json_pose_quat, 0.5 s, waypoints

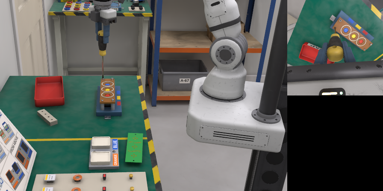R 535 -99 231, 1 0 -100, -83 55 -1, 31. Base. Camera 135 1241 691, 15 -88 -45, -98 -19 4
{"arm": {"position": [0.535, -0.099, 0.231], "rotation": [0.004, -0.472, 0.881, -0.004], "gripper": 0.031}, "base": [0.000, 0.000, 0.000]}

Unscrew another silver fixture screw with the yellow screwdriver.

{"arm": {"position": [0.533, -0.098, 0.229], "rotation": [0.000, -0.879, 0.476, -0.005], "gripper": 0.000}}
